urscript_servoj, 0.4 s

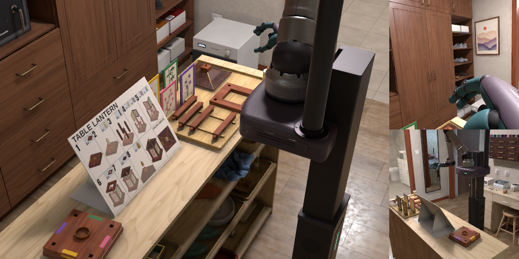R joints 75 43 -11 139 -55 -87 47, 290 -308 1249, 82 2 -57, 35 -81 47, 58, tips 15 10 124, 24 83 126, 7 83 125, -10 40 66, -21 39 60. Torso joints 980. Base. Camera -353 1294 2148, 39 -70 -60, -87 -49 0
servoj([1.3077, 0.7500, -0.2000, 2.4191, -0.9681, -1.5156, 0.8135])
rq_move(101)
set_thumb([0.015, 0.010, 0.124])
set_index([0.024, 0.083, 0.126])
set_middle([0.007, 0.083, 0.125])
set_ring([-0.010, 0.040, 0.066])
set_little([-0.021, 0.039, 0.060])
set_torso([0.980])
set_base([0.000, 0.000, 0.0000])

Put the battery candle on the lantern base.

servoj([1.2067, 0.8200, -0.2494, 2.1857, -0.9884, -1.3280, 0.7203])
set_ring([-0.010, 0.040, 0.067])
